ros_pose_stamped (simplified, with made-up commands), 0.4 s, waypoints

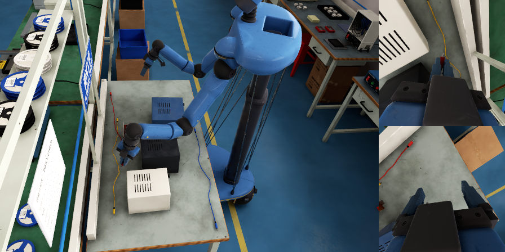R 640 -126 185, 39 0 -92, 0 -100 0, 94. L 443 652 172, 24 8 -97, 96 -18 22, 10. Base. Camera -24 1513 1352, 14 -71 -69, -96 -27 9
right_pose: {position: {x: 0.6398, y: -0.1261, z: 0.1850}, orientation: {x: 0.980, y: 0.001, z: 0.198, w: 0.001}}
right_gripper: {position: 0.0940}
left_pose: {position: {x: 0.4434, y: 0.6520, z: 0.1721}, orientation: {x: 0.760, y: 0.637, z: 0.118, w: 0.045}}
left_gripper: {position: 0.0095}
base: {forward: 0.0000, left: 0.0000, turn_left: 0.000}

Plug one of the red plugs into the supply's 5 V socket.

right_pose: {position: {x: 0.6397, y: -0.1264, z: 0.1853}, orientation: {x: 0.981, y: 0.001, z: 0.195, w: -0.001}}
left_pose: {position: {x: 0.3541, y: 0.6373, z: 0.1921}, orientation: {x: 0.864, y: 0.436, z: 0.227, w: 0.108}}
left_gripper: {position: 0.0000}
base: {forward: -0.0005, left: -0.0005, turn_left: 0.000}
